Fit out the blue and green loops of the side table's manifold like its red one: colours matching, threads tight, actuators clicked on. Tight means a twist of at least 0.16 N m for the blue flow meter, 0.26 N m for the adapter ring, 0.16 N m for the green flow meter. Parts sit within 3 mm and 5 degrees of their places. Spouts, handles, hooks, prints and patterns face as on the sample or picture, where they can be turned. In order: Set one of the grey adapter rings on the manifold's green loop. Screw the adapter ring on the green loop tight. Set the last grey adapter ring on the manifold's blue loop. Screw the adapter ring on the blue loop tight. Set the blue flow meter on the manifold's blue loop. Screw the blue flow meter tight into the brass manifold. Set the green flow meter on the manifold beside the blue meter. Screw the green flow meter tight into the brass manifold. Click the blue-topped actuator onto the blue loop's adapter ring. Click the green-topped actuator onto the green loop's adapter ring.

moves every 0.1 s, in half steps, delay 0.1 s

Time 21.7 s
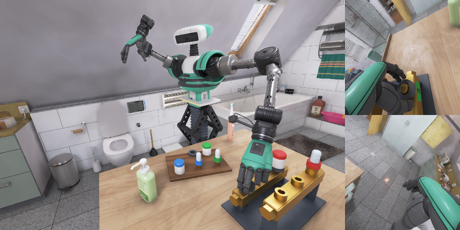C520 R447497490500600500410500455096t515488623i521606624m504606625r487607622l472604602e451479580 L552595351500600500559500580052t516486624i524420626m506420626r490460566l478461559e604508435

L500500502502448500500e492488497
L500500500502440500500
L500498498500430500500
L500500498500422500500
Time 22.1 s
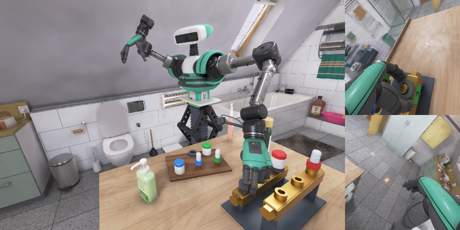C520 R447497490500600500410500455096t515488623i521606624m504606625r487607622l472604602e451479580 L552595351500600501524499597052t516486624i524420626m506420626r490460566l478461559e602505434

L500500498500410500500
L500500498500398500500
L500502498500392498500
L500504500502394498500
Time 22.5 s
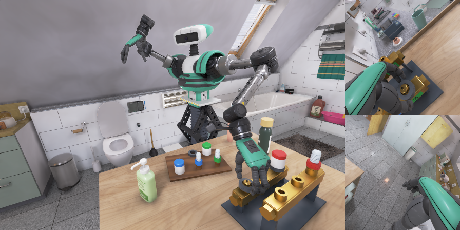C520 R447497491500600500410500456096t515488623i521606624m504606625r487607622l472604602e451479580 L552595351499600500461500592052t516486624i524420626m506420626r490460566l478461559e596510430

L500506502502404498500
L499506504502422498500t499497500i500503500m500503500
L499504504502454500500t499495500i500505500m500505500
L499500504500482500500i500505500m500505500
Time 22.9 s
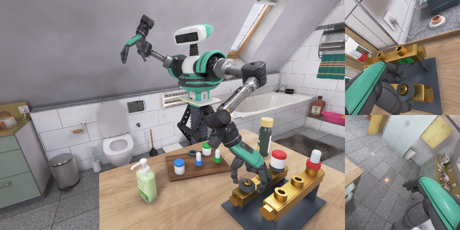C520 R447497490500600500410500455096t515488623i521606624m504606625r487607622l472604602e451479580 L552595351500600500411500546051t515486624i524420626m506420626r490460566l478461559e584523425

L502498502t500495500i500506500m500505500
Lt500501500i500506500m500505500
Lt500498499i499502499m500502499
Lt500492499i499503499m500502499r500500498l501500499
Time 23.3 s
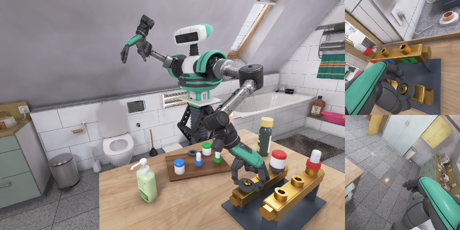C520 R447497490500600500410500455096t515488623i521606624m504606625r487607622l472604602e451479580 L552595351500600499408500539043t515483625i524426626m506426626r490460566l478461559e582524424

Lt501489498r500500497l501499497
L500498502500506500500i500504500m500504499
L500498500500530500500t501491499r500500497
L502498498500560500500t500492499i499506499m500505499r500500497l500500498
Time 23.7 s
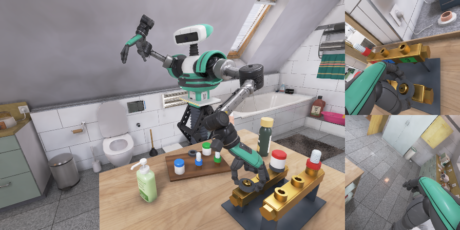C520 R447497490500600500410500455096t515488623i521606624m504606625r487607622l472604602e451479580 L552596351500600500410500543041t516481624i524425626m506425625r490460563l479460556e582524424

L502498498500586500500l500500498
L500498500500600502500i499504499r500500497l500500498
L500498500500606502500e558442530
L500500502500604502500r500499497l500499498
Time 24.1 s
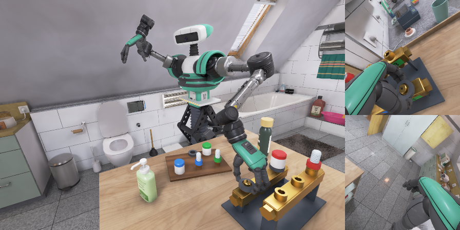C520 R447497490500600500410500455096t515488623i521606624m504606625r487607622l472604602e451479580 L552596351500600500453500588041t515482624i524426625m506426625r490460560l479460554e593514428

L500498502498594502500
L500500502498584500500
L500500502500576500500t499492499r500499498l500499498
L500498500500564502500
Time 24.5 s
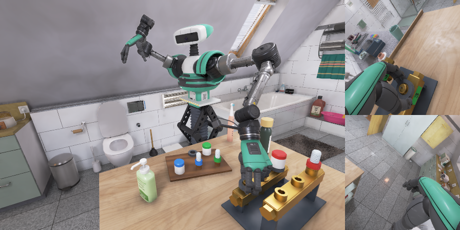C520 R447497490500600500410500455096t515488623i521606624m504606625r487607622l472604602e451479580 L552596351501600500518499598041t515481624i524425625m506426625r490459558l478459552e601505433

L502498498498554502500
L502498498498550500500i500506499r499498499e513524504
L502498498498550500500
L500498500500556500500
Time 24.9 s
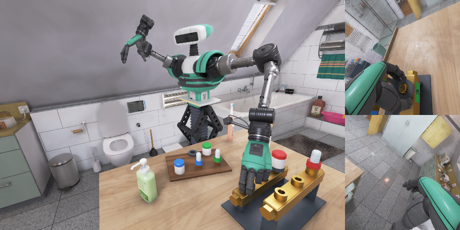C520 R447497491500600500410500455096t515488623i521606624m504606625r487607622l472604602e451479580 L552596351501600500555499583041t516481624i524425625m506426625r490458556l478458551e602506434

L500498500500562500500
L500498500500564500500t498492499i499505500
L500498500500568500500t499496500i500502500m500502500
L502500500500572500500t501500500i500499500m500499500
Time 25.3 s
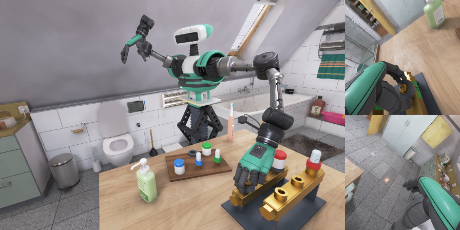C520 R447497490500600500410500455096t515488623i521606624m504606625r487607622l472604602e451479580 L552596351500600500585499552041t516481624i524425626m506426625r490457556l478458551e602514433

L500498500498556500500t500501500
L500498500498528500500t500502500i500499500m500499500
L500498502t499502500i500498500m500498500
Lt499503500i500496500m500496500
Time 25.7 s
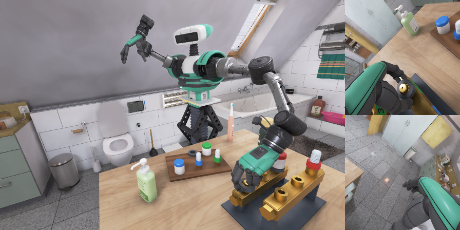C520 R447497490500600500410500455096t515488623i521606624m504606625r487607622l472604602e451479580 L552596351500600499597500522045t516483625i525423626m506424626r490457556l478458551e595518429

Lt500503500
Lt500502500r500501502l500501501
L500500500502492500500r500502506l501502505
L500498500502466500500i499500500r500502504l500502504
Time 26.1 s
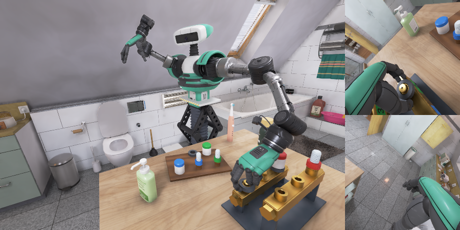C520 R447497491500600500410500455096t515488623i521606624m504606625r487607622l472604602e451479580 L552596351500600500597500523051t516486625i524420625m506420626r490458557l478459551e595518429

L502496500500440500500r500503504l501502505
L502494500500432500500t499500500r500502504l501501504
L500494502500434502500l501501504
L498496502500436502500l500500502e518472513
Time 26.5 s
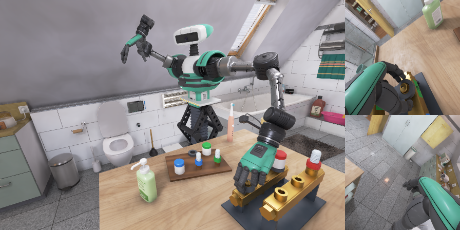C520 R447497490500600500410500455096t515488623i521606624m504606625r487607622l472604602e451479580 L552595351501600500580499560051t515486625i524420625m506420626r490461563l479461558e602514433

L498498500500440500500r500499502l500500501
L498498500500446500500
L498500502502448500500e485464495
L500500500502448502500
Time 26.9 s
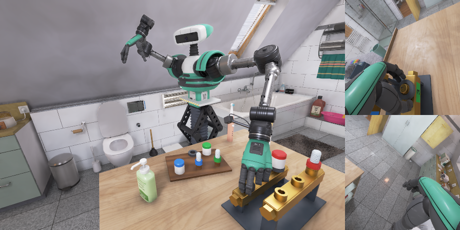C520 R447497490500600500410500455096t515488623i521606624m504606625r487607622l472604602e451479580 L552595351501600500549500587051t515486625i524420625m506420626r490460565l478461559e604508435

L500500500502444500500
L500498500500434500500
L500500498500424500500
L501500496500412500500
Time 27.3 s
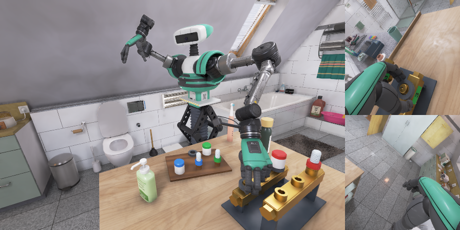C520 R447497491500600500410500455096t515488623i521606624m504606625r487607622l472604602e451479580 L552595351500600500507500600051t515486625i524420625m506420626r490460566l478461559e601505434

L500500498500400500500
L500502500500394498500
L500502500502392498500
L500504502502400500500
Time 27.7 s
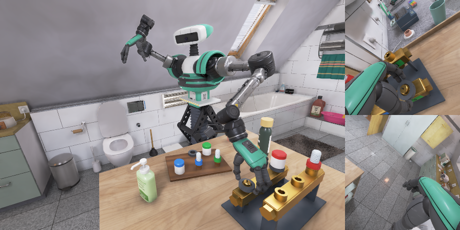C520 R447497490500600500410500455096t515488623i521606624m504606625r487607622l472604602e451479580 L552595351500600500439500579051t515486625i524420625m506420626r490460566l478461559e594513429

L500506502502414500500t500499500i500501500m500502500
L500506502502444498500t500495500i500505500m500506500
L500502502502476498500
Lt500495500i500505500m500506500
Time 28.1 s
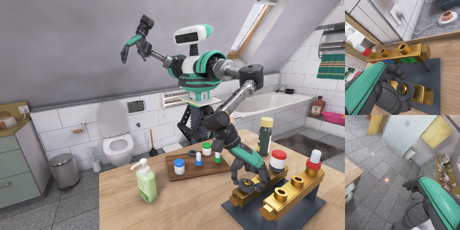C520 R447497490500600500410500455096t515488623i521606624m504606625r487607622l472604602e451479580 L552596351500600500408500539046t515484625i524423626m506424626r490460566l478461559e582524424

Lt500501500i500505500m500503500
Li500502500m500501500
L500500502500500500500t501495499m500503499
Lt501489498i500503499m500504498r500500497l501499498
hold
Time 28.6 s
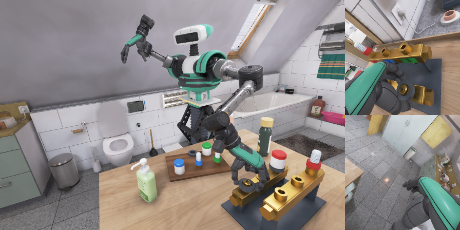C520 R447497490500600500410500455096t515488623i521606624m504606625r487607622l472604602e451479580 L552596351500600500407500538043t515484625i524426626m506426626r490460566l478461559e581525424

L500500500500522500500t500490499i499505499m500505499r500500497l501499497
L500498500500552500500m500506499r500500497
L500498500498580502500l500500498
L500500500498598502500r500500497l500500498
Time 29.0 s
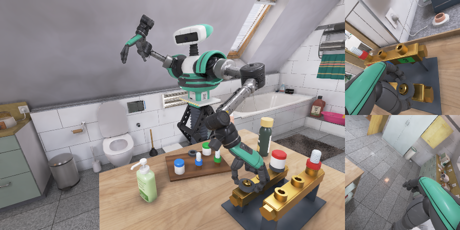C520 R447497490500600500410500455096t515488623i521606624m504606625r487607622l472604602e451479580 L552596351500600500415500553041t515482624i524426625m506426626r490460562l479460556e585522425

L500500500500606500500
L500500502500606500500r500499497l500499498
L500500502500598502500
L500500502500588502500
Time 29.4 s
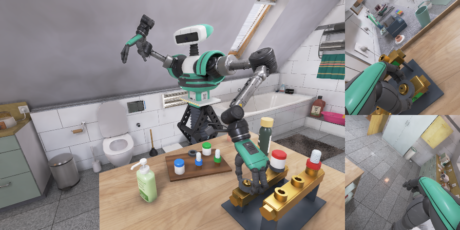C520 R447497491500600500410500455096t515488623i521606624m504606625r487607622l472604602e451479580 L552596351501600500474500596041t515482624i523426625m506427626r490460559l479460554e597508430

L500500502500580502500r500499498l500499498
L500500502498566502500
L502498500498554500500
L502498500498550500500r500499499
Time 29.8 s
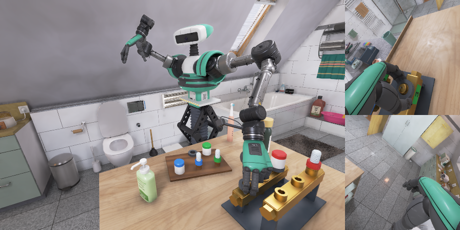C520 R447497490500600500410500455096t515488623i521606624m504606625r487607622l472604602e451479580 L552596351500600500531500595041t515481624i523425625m506426626r490459557l478458552e600503433

L502498498500548500500e519538505
L502498498500550500500
L500500500500556500500t498492498r499499500
L500500500500562500500
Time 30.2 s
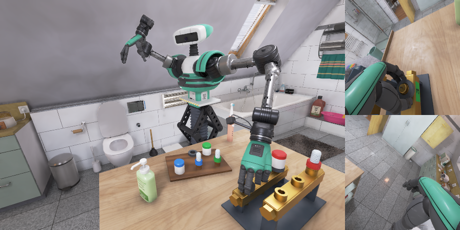C520 R447497490500600500410500456096t515488623i521606624m504606625r487607622l472604602e451479580 L552596351501600500563499578041t516481625i524425625m506426626r490458556l478458551e603509434

L500500500500564500500t498494499i500504500m500505499r500499500
L500500500500568502500t499498500i500502500m500502500r501500500
L500498500500568502500t500501500i500499500m500499500
L500498500500546500500i500499500m500499500
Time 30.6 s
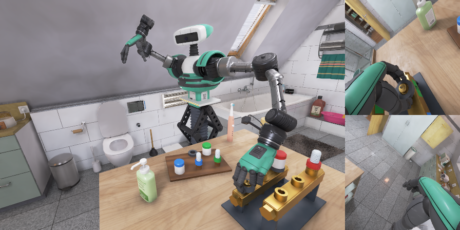C520 R447497491500600499410500455096t515488623i521606624m504606625r487607622l472604602e451479580 L552596351501600500591500542042t516482624i524425626m506426626r490457556l478458551e599516431

Lt500502501i500498500m500498500
Lt500503501i500498500m500498500
Lt500504500i500496500m500496500
hold
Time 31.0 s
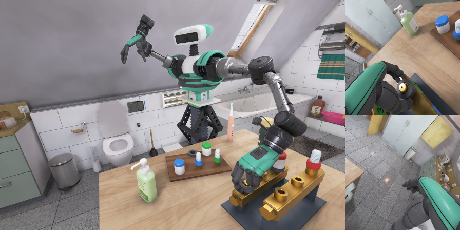C520 R447497490500600500410500455096t515488623i521606624m504606625r487607622l472604602e451479580 L552596351500600499597500523047t516484625i524422626m506423626r491457556l478458551e595518429

Li500499500m500497500r499501502l500501501
Lm500499499r499500504l500500503
L498498502t499500500r500501503l500501504
L498498502r500502506
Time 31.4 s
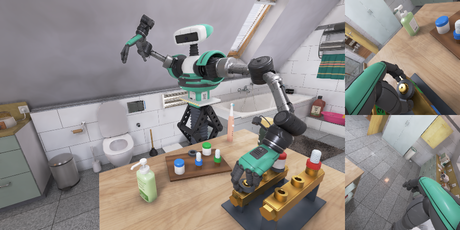C520 R447497490500600500410500455096t515488623i521606624m504606625r487607622l472604602e451479580 L552596351500600500597500523052t516487624i524420626m506420626r490458558l478459552e595518429

Lr500502505l501503504
Lr500501505l501502503
Lr500500502l501501503
L500498500502486500500r500500502
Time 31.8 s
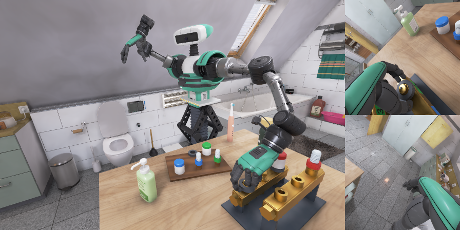C520 R447497490500600500410500455096t515488623i521606624m504606625r487607622l472604602e451479580 L552596352500600500597500523052t515487624i524420626m506420625r490460564l479461557e595518429

L500496500502462500500
L502496500500442500500l500500501
L502496502500430500500
L500494502500428500500
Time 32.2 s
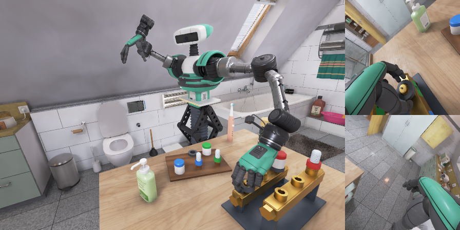C520 R447497490500600500410500455096t515488623i521606624m504606625r487607622l472604602e451479580 L552596351501600501589499545052t515487624i524420626m506420625r490460566l479461559e600515432

L498494500500436502500
L498498500500444502500
L498500500500446502500e494468501
L498500502502446500500
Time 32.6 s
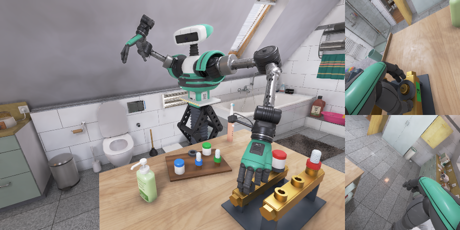C520 R447497491500600500410500455096t515488623i521606624m504606625r487607622l472604602e451479580 L552595351501600500559500581052t515487624i524420626m506420625r490460566l479461559e603507434

L500500500502446500500
L500500500500444500500
L500500500500440500500
L500500498500426500500
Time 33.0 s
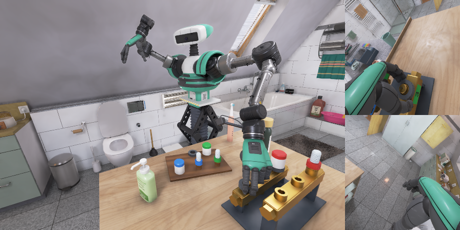C520 R447497490500600500410500455096t515488623i521606624m504606625r487607622l472604602e451479580 L552595352500600501523499597052t515487624i524420626m506420625r490460566l479461559e601504434

L500502498500418500500
L500504498500422500500
L500504500500438500500t500496500i500504500m500504500
L500502500500466500500t500495500i500505500m500505500
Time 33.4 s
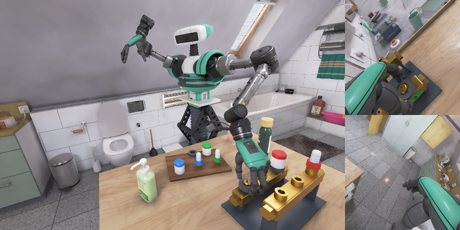C520 R447497490500600500410500455096t515488623i521606624m504606625r487607622l472604602e451479580 L552595351500600500469500595052t515487624i524420626m506420625r490460566l479461559e597509431

L500500500500488500500t500495500i500505500
Lt500496500i500506500m500505500
Lt500501500i500506500m500505500
Lt500497499i499503499m500502499
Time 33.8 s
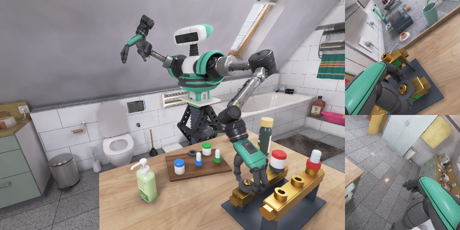C520 R447497490500600500410500455096t515488623i521606624m504606625r487607622l472604602e451479580 L552596351500600499455500589043t515483625i524425626m506424625r490460566l479461559e595512429

Lt500492499i499504499m500502499r500500497l500499498
Lt500490499m500502499l501500497
L500500502500508500500t501490499i500505499m500504499r500500497l501499497
L500500502500532500500r500500497l501499498
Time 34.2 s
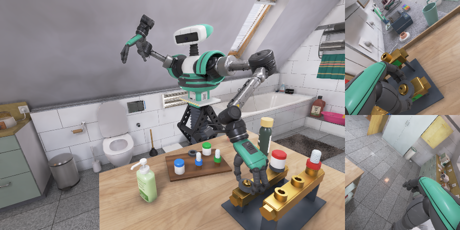C520 R447497490500600500410500455096t515488623i521606624m504606625r487607622l472604602e451479580 L552596351500600500455500589042t515482624i524426626m506425625r490460564l479461558e595512429

L500500502500556500500t500492499r500500497l501500498
L500500502500576500500r500500497l500500498e531474521
L500500502500582500500
L500500502500572500500r500499497l500500498
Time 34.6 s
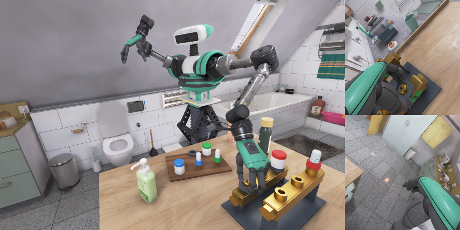C520 R447497490500600500410500455096t515488623i521606624m504606625r487607622l472604602e451479580 L552596351500600500489500599042t515482624i524426625m506425625r490460561l479460555e599507432

L502500502500560500500
L502500500500556502500r500499498l500499498
L502500500498552502500
L502498498498550500500r499499498
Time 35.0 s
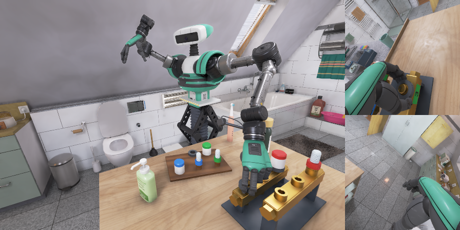C520 R447497490500600500410500455096t515488623i521606624m504606625r487607622l472604602e451479580 L552596351500600501537499593042t515482624i524426625m506425625r490459558l479460553e601505434

L502500498498550500500e513534504
L500500500498552500500r500499499l500499499
L500500500500558500500
L500500500500566498500r500498499
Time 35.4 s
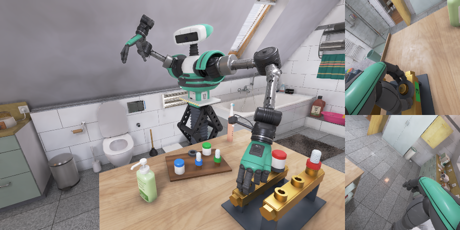C520 R447497491500600499410500455096t515488623i521606624m504606625r487607622l472604602e451479580 L552596352500600500568500574042t516482624i524426625m506425625r490458557l478459552e603510434

L500500500498570500500t499496500i499503500m500502500r500499500
L500500500500570500500t500501500i500501500m500501500r500501500
L500500500500552500500i500499500m500499500l500501501
L500500500500526500500t500501500i500498500m500498500
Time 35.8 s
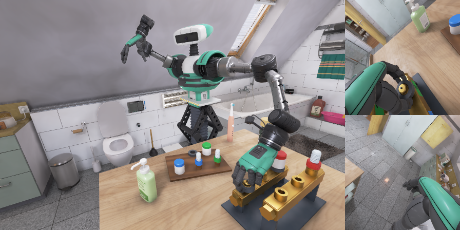C520 R447497491500600499410500455096t515488623i521606624m504606625r487607622l472604602e451479580 L552596352500600500594500534043t516483625i524425626m506425625r490458556l478458551e598517430

Lt500502500i500497500m500497500
Lt500503500i500497500m500497500
Li500497500m500497500
Lt499501500r500502502l501501503
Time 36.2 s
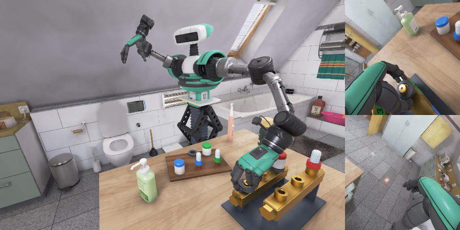C520 R447497490500600500410500455096t515488623i521606624m504606625r487607622l472604602e451479580 L552596351500600500597500523048t516485625i524423626m506422625r490459556l478459552e595518429

Lr500501506
hold
Lr500500504l500500502
Lr500500502
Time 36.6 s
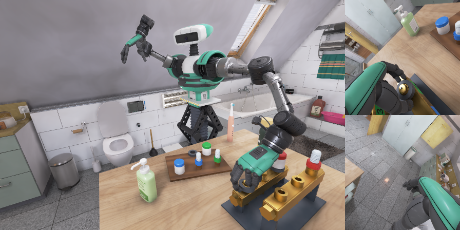C520 R447497490500600500410500455096t515488623i521606624m504606625r487607622l472604602e451479580 L551596351500600500597500523051t516486625i524421626m506421625r490460561l479460555e595518429

Lr500500502l500500502
Lr500500502
L502500500500496500500r500500502l500500502
L502498500500470500500r500500502
L502496500500442500500l500500502
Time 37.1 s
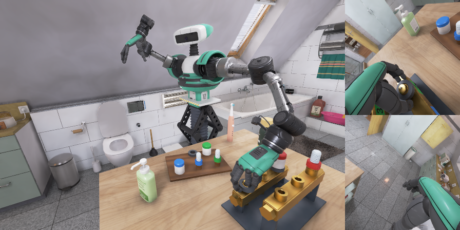C520 R447497490500600500410500455096t515488623i521606624m504606625r487607622l472604602e451479580 L552596352500600500597500526051t516486625i524421626m506421625r490460565l478460558e595518429

L502494500500432500500l501501502
L500494500500436500500
L498496500500438502500
L498498500500440502500
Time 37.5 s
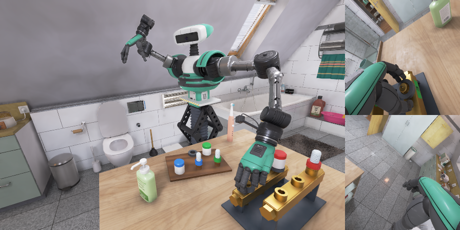C520 R447497491500600500410500455096t515488623i521606624m504606625r487607622l472604602e451479580 L552596351501600500574499567051t516486625i524421626m506421625r490460566l479461560e603513434

L498498502500444502500
L498498502502448500500
L498500502502448500500
L500500500502442500500e496502497
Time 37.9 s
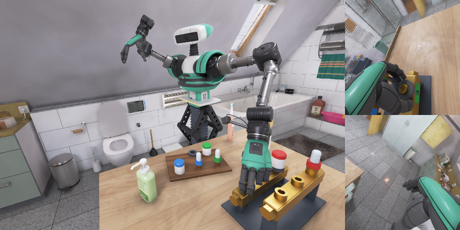C520 R447497490500600500410500455096t515488623i521606624m504606625r487607622l472604602e451479580 L552595352500600501542499591051t515486625i524421626m506421625r490460566l479461560e602505434

L500500500500430500500
L500498498500418500500
L501498496500404500500
L500498498500396500500
